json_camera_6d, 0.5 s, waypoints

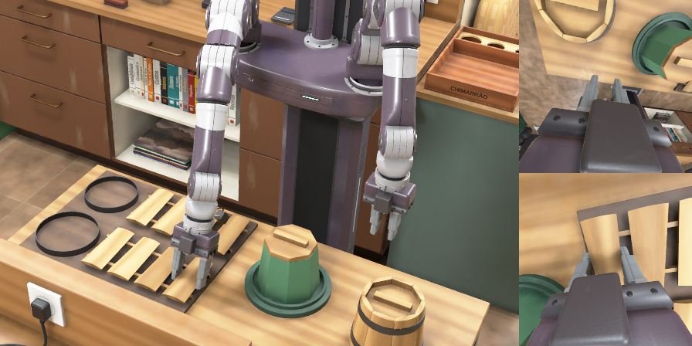R -160 237 1914, -18 93 32, -89 -29 35, 53. L 263 119 1788, -3 81 59, -88 -30 36, 28. Base. Camera 2149, 3 -81 -59
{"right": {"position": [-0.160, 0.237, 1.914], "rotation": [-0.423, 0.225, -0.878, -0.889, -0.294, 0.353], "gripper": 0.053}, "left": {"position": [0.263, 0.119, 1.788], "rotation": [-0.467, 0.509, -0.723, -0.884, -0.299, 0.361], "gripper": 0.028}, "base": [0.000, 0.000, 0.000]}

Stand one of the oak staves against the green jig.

{"right": {"position": [-0.159, 0.224, 1.906], "rotation": [-0.442, 0.227, -0.868, -0.880, -0.296, 0.371], "gripper": 0.044}, "left": {"position": [0.248, 0.110, 1.791], "rotation": [-0.451, 0.499, -0.740, -0.890, -0.319, 0.327], "gripper": 0.028}, "base": [0.000, 0.000, 0.000]}
